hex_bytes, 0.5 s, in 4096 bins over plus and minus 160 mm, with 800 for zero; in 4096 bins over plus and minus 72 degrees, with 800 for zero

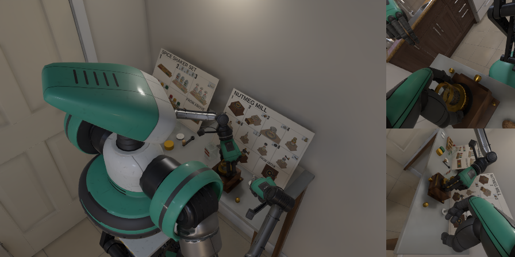R 243 1017 677, 22 96 20, -44 -9 89, 27, tips 15 26 124, 24 68 126, 6 68 125, -10 40 66, -21 39 60. L 137 1094 884, 1 100 2, -34 -2 94, 53, tips 17 -12 124, 24 -81 125, 6 -79 125, -10 -43 56, -22 -42 51. Base. Camera 2051, 0 70 72, 100 1 0

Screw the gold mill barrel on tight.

800800800800800800B788008008008008008008008008008008008008008008008157DD7EC80B7F8CEE9B17EF80280C800800800800800800800800800800800800800800800
